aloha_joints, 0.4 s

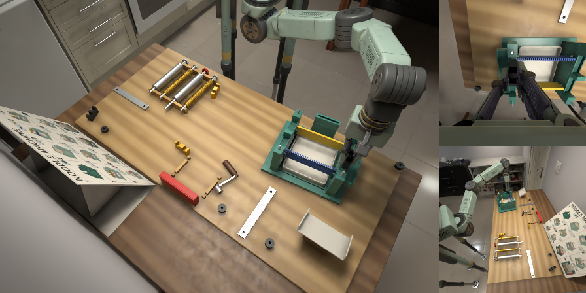R joints -56 112 82 59 75 108 15, 783 247 168, 0 0 -100, -38 -92 0, 14. Torso joints 587. Base. Camera 1196 -12 795, -54 -9 -83, -12 99 -3
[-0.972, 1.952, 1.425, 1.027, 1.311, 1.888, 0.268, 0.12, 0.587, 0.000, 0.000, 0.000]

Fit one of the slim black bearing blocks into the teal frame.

[-0.978, 1.948, 1.426, 1.037, 1.310, 1.883, 0.260, 0.00, 0.587, 0.000, 0.000, 0.000]
